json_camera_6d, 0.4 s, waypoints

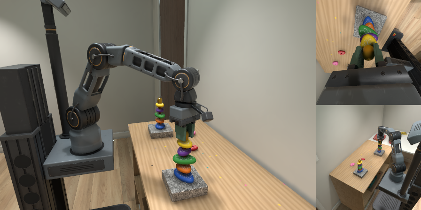R 91 99 645, 2 96 28, -76 20 -62, 28. Base. Camera 1294, -2 -96 -29
{"arm": {"position": [0.091, 0.099, 0.645], "rotation": [0.650, 0.203, -0.732, -0.759, 0.195, -0.620], "gripper": 0.028}, "base": [0.000, 0.000, 0.000]}

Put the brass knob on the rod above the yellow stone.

{"arm": {"position": [0.091, 0.099, 0.646], "rotation": [0.374, 0.256, -0.891, -0.927, 0.121, -0.355], "gripper": 0.001}, "base": [0.000, 0.000, 0.000]}
